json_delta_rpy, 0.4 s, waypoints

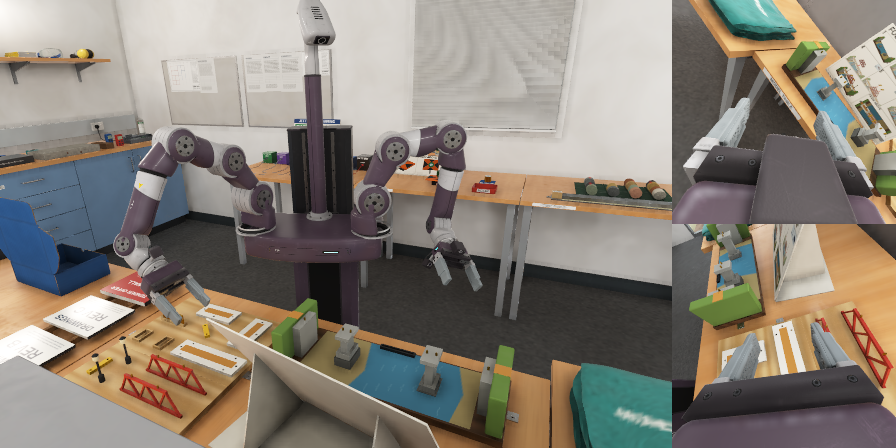R 476 -213 146, 31 75 -58, 91 -42 -5, 72. L 221 443 108, 89 22 -41, 38 -86 36, 94. Base. Camera 1240 256 651, -93 -14 -35, -14 99 -3

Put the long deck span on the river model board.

{"right": {"position": {"x": -7.7, "y": 5.7, "z": -93.7}, "rotation": {"roll": -0.8, "pitch": -2.6, "yaw": 6.1}}, "left": {"position": {"x": 0.0, "y": -0.1, "z": -0.1}}, "base": {"forward": 0.1, "left": 0.2, "turn_left": 0.0}}
